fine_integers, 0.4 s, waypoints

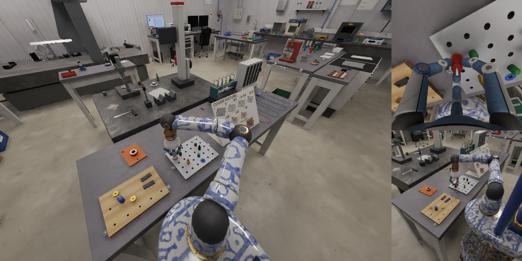R 449 -91 58, 0 0 -100, -80 -59 0, 23, tips 0 -19 147, 17 10 147, -17 10 147. Base. Camera 5 99 685, 57 -45 -68, -62 -79 0
44905,-9073,5778,28042,-14142,58,2299,0,-1914,14669,1696,980,14703,-1717,979,14679,0,0,0

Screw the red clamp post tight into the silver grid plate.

44884,-9059,5789,24109,-20109,50,390,0,-639,14090,62,84,13785,-138,97,13845,17,-20,4
